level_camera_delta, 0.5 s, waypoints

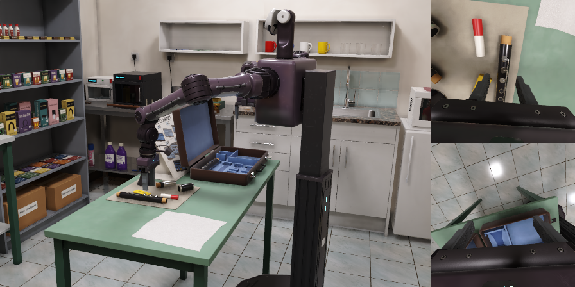R 182 438 2473, 0 100 0, 87 0 -50, 110. L -257 576 1681, 1 100 0, -31 0 -95, 48. Base. Camera 650, 0 23 97, 100 -2 0

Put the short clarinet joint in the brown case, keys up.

R501500500500500500500 L495555501501500501470 B500500500
